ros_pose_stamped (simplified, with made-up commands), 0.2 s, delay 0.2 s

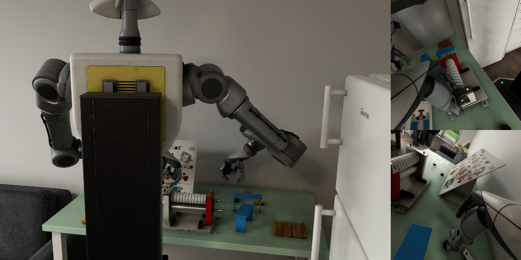R 531 -381 112, -8 5 -100, 38 92 2, 19, tips 16 26 122, 17 75 123, 7 47 80, -11 44 71. L 366 -94 154, -20 18 -96, 14 98 15, 11, tips 17 -32 122, 18 -70 124, 7 -48 70, -11 -45 62. Base. Camera -1130 -167 707, 98 -3 -21, -3 -100 1
right_pose: {position: {x: 0.5313, y: -0.3811, z: 0.1124}, orientation: {x: -0.194, y: -0.980, z: -0.018, w: 0.043}}
right_gripper: {position: 0.0189}
right_thumb: {thumb_x: 0.0157, thumb_y: 0.0260, thumb_z: 0.1220}
right_index: {index_x: 0.0172, index_y: 0.0755, index_z: 0.1233}
right_middle: {middle_x: 0.0066, middle_y: 0.0467, middle_z: 0.0799}
right_ring: {ring_x: -0.0108, ring_y: 0.0435, ring_z: 0.0712}
left_pose: {position: {x: 0.3656, y: -0.0939, z: 0.1544}, orientation: {x: -0.062, y: -0.989, z: -0.085, w: 0.106}}
left_gripper: {position: 0.0115}
left_thumb: {thumb_x: 0.0165, thumb_y: -0.0315, thumb_z: 0.1223}
left_index: {index_x: 0.0183, index_y: -0.0702, index_z: 0.1237}
left_middle: {middle_x: 0.0067, middle_y: -0.0482, middle_z: 0.0700}
left_ring: {ring_x: -0.0106, ring_y: -0.0455, ring_z: 0.0625}
base: {forward: 0.0000, left: 0.0000, turn_left: 0.000}

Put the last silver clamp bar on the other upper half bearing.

right_pose: {position: {x: 0.5938, y: -0.4202, z: 0.0732}, orientation: {x: -0.330, y: -0.944, z: -0.007, w: 0.014}}
right_gripper: {position: 0.0188}
right_thumb: {thumb_x: 0.0155, thumb_y: 0.0258, thumb_z: 0.1220}
right_index: {index_x: 0.0169, index_y: 0.0756, index_z: 0.1233}
right_middle: {middle_x: 0.0066, middle_y: 0.0468, middle_z: 0.0799}
right_ring: {ring_x: -0.0108, ring_y: 0.0435, ring_z: 0.0713}
left_pose: {position: {x: 0.3771, y: -0.0099, z: 0.1685}, orientation: {x: -0.058, y: -0.993, z: -0.061, w: 0.077}}
left_gripper: {position: 0.0181}
left_thumb: {thumb_x: 0.0159, thumb_y: -0.0264, thumb_z: 0.1222}
left_index: {index_x: 0.0178, index_y: -0.0751, index_z: 0.1237}
left_middle: {middle_x: 0.0067, middle_y: -0.0471, middle_z: 0.0794}
left_ring: {ring_x: -0.0106, ring_y: -0.0438, ring_z: 0.0701}
base: {forward: 0.0001, left: -0.0001, turn_left: 0.000}
